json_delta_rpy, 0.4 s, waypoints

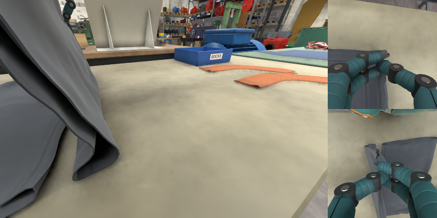R 252 90 263, -8 13 -99, -51 85 15, 0, tips 0 3 141, 12 1 144, -12 1 144. L 612 318 170, 44 9 -89, 48 -86 15, 0, tips 0 4 141, 12 -8 144, -12 -8 144. Base. Head 2 32. Camera 186 3 133, 85 3 -53, 3 -100 0

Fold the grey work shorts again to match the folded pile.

{"right": {"position": {"x": -0.7, "y": 0.2, "z": 0.2}, "rotation": {"roll": -0.1, "pitch": -0.1, "yaw": 0.0}, "thumb": {"thumb_x": 0.0, "thumb_y": 18.4, "thumb_z": -13.0}, "index": {"index_x": 0.0, "index_y": -17.3, "index_z": -9.7}, "middle": {"middle_x": 0.0, "middle_y": -16.8, "middle_z": -10.0}}, "left": {"position": {"x": -0.4, "y": 0.3, "z": 0.4}, "rotation": {"roll": 0.0, "pitch": -0.1, "yaw": 0.0}, "thumb": {"thumb_x": 0.0, "thumb_y": -19.0, "thumb_z": -12.1}, "index": {"index_x": 0.0, "index_y": 16.8, "index_z": -8.5}, "middle": {"middle_x": 0.0, "middle_y": 18.1, "middle_z": -9.2}}, "base": {"forward": -30.8, "left": 50.9, "turn_left": 0.0}}
